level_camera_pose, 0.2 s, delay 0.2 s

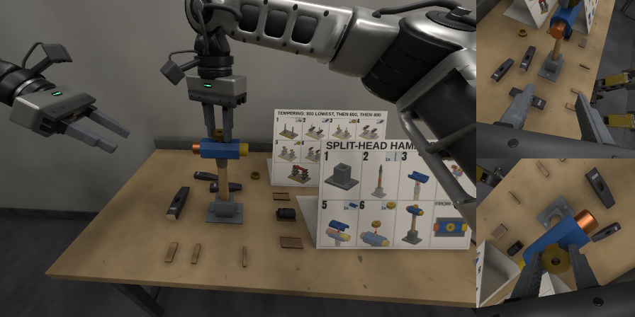R -43 164 333, 0 100 0, -86 0 51, 35. L -258 159 300, 70 70 10, 15 0 -99, 55. Base. Head -12 35. Camera 461, 0 57 82, 100 0 0
R489541333500600500414500551035 L436540325570570510515500401055 B500500500 E500500

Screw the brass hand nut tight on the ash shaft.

R489541333500600500487500599000 E501500
